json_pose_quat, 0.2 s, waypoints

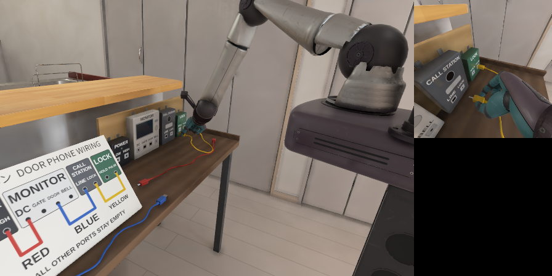R 688 -89 763, 56 23 -80, 37 -93 0, 4, tips 16 32 124, 16 58 126, 7 45 64, -10 43 57, -22 42 51. Camera -34 601 1127, 60 -71 -36, -74 -67 7
{"arm": {"position": [0.688, -0.089, 0.763], "rotation": [0.062, -0.931, -0.179, -0.311], "gripper": 0.004, "thumb": [0.016, 0.032, 0.124], "index": [0.016, 0.058, 0.126], "middle": [0.007, 0.045, 0.064], "ring": [-0.010, 0.043, 0.057], "little": [-0.022, 0.042, 0.051]}}

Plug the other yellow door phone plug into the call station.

{"arm": {"position": [0.716, -0.102, 0.750], "rotation": [0.052, -0.936, -0.154, -0.312], "gripper": 0.001, "thumb": [0.017, 0.042, 0.121], "index": [0.018, 0.048, 0.123], "ring": [-0.011, 0.043, 0.056], "little": [-0.022, 0.042, 0.052]}}
